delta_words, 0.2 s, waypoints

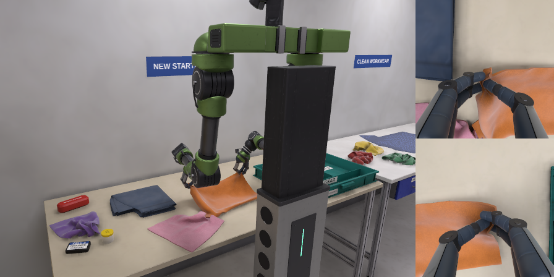R 195 710 1699, -12 97 21, 86 0 51, 0, tips 0 0 139, 12 1 143, -12 8 146. L -100 710 1527, -12 97 20, 86 0 51, 0, tips 0 6 141, 12 -7 144, -12 -9 145. Base. Camera 815, 0 28 96, 100 0 0

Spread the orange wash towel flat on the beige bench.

R right 2 up 2 near 3 tipaway 0t500518488i500485491m500477488 L right 2 up 2 near 3 tipaway 0t500478487i500519490m500521489 B505500500
